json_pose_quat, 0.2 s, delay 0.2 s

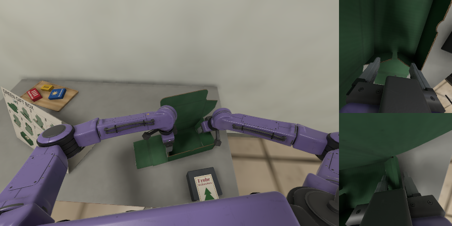R 467 -242 39, 29 12 -95, 15 -99 -8, 43. L 407 -30 84, 0 -1 -100, -99 -14 0, 83. Base. Head -7 54. Camera 119 -9 720, 58 -7 -81, -12 -99 0
{"right": {"position": [0.467, -0.242, 0.039], "rotation": [0.053, -0.985, -0.067, -0.152], "gripper": 0.043}, "left": {"position": [0.407, -0.030, 0.084], "rotation": [0.004, 0.754, -0.657, 0.004], "gripper": 0.083}, "base": [0.000, 0.000, 0.000], "head": [-0.120, 0.949]}

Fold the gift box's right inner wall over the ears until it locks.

{"right": {"position": [0.485, -0.242, 0.024], "rotation": [0.016, -0.971, -0.074, -0.228], "gripper": 0.030}, "left": {"position": [0.406, -0.027, 0.068], "rotation": [-0.001, 0.753, -0.658, 0.001], "gripper": 0.084}, "head": [-0.120, 0.948]}
